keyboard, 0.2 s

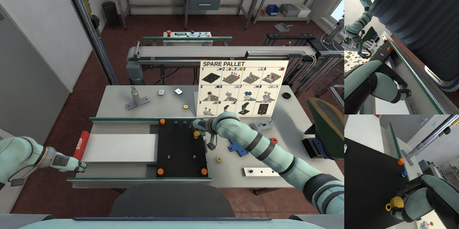R 110 615 319, 0 100 0, -71 0 71, 20, tips 12 22 104, 20 54 106, 4 55 105. L -346 594 150, 0 100 0, -100 0 -1, 0, tips 12 -31 104, 13 -48 106, 6 -36 62. Base. Head 0 54. Camera 718, 0 82 57, 100 0 0

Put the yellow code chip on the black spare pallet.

R> f10 x15
